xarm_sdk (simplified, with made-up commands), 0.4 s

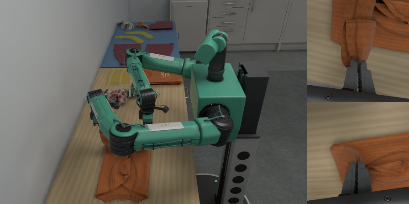R 375 42 993, 0 -7 -100, 0 100 -7, 2. L 618 39 991, 1 -7 -100, 0 100 -7, 4. Base. Camera 302 1115 1896, 3 -82 -57, -100 -2 -3
right.set_servo_cartesian([375.2, 42.1, 993.3, -176.2, -0.2, 180.0])
right.set_gripper_position(16)
left.set_servo_cartesian([617.9, 39.5, 991.1, -176.0, 0.4, 179.9])
left.set_gripper_position(29)
base.move(0.0, 0.0, 0.0)

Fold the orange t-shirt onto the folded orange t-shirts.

right.set_servo_cartesian([375.0, 39.3, 993.5, -176.3, -0.2, 180.0])
right.set_gripper_position(2)
left.set_servo_cartesian([617.8, 36.6, 991.3, -176.1, 0.4, 179.9])
left.set_gripper_position(4)
base.move(-0.6, 27.7, 0.0)
